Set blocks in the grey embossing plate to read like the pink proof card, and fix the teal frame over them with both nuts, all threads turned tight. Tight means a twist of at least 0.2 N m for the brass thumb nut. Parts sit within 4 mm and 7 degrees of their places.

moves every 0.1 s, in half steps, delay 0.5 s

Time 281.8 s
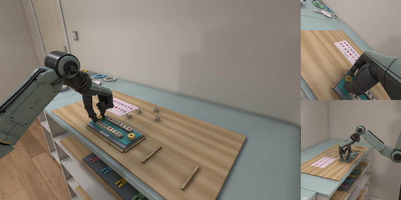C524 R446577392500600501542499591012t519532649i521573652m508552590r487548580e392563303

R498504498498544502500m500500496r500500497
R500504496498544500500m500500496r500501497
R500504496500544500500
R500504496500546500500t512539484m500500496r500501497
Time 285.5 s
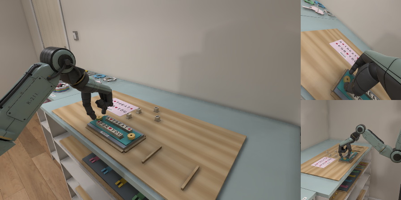C524 R446575391500600500544500590016t520531648i520581650m508553589r487548580e393562304

R500516500
R500516498
R500512498i500497500
R500508500t500504500i501494500
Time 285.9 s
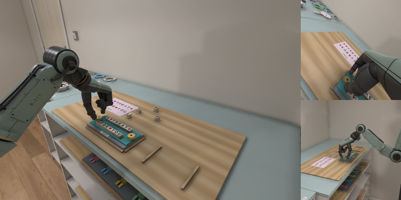C524 R446575391500600501542500591016t520531648i520581650m508553589r487548580e393562304

R500504500i501494500
R500504498498500500500t500504500i501493499
Rt500499500i501493499
Ri500494500
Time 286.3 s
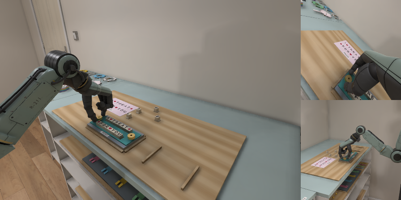C524 R446578391500600501543499590016t520531648i520580650m508553589r487548580e391563302

Rt500507498i501493498
Rt501523494i503479492m500500497r500500497
Rt503536487i506467484m500500496r500500496
Rt504538485i507464482
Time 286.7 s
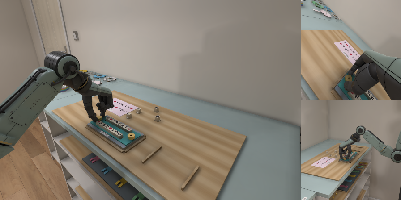C524 R446578391500600501543499590011t520534649i521575650m508553589r487548580e391563302

R498502500498502500500t504538484i508463481m500500496r500500496
R498502500500518500500i507463481m500500496
R500502500500534500500i507463482m500500496r500500497
R500502500498542500500m500500496r500501497
